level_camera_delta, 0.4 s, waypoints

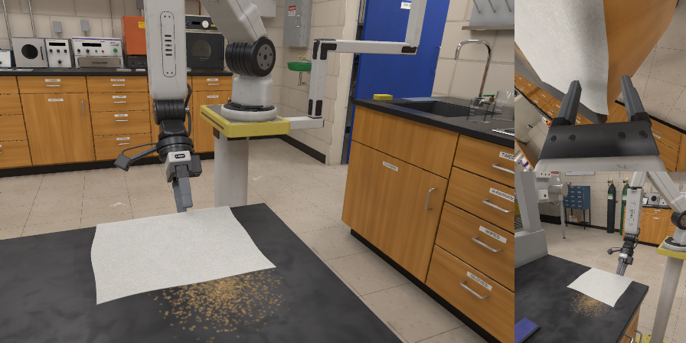R -124 289 610, 23 81 -54, -31 58 75, 52. Camera 1194, 1 34 94, 100 -4 0

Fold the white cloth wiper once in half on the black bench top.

R509490478482501493500
